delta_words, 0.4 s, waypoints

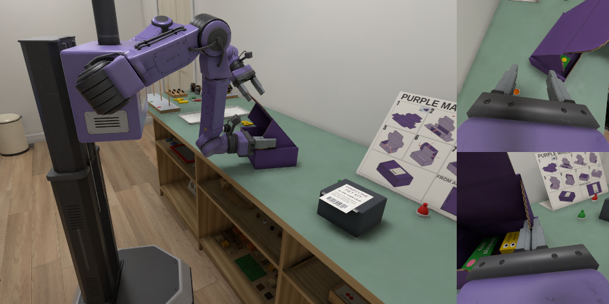R 150 378 912, 98 4 19, 19 -1 -98, 6. L 114 284 1193, 56 71 -42, -76 24 -61, 60. Base. Camera 1274, 1 42 91, 100 -1 0

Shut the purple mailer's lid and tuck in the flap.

R near 1 tipaway 0 close 6 L left 1 up 55 near 39 tipaway 12 cw 24 tipleft 15 B500500500
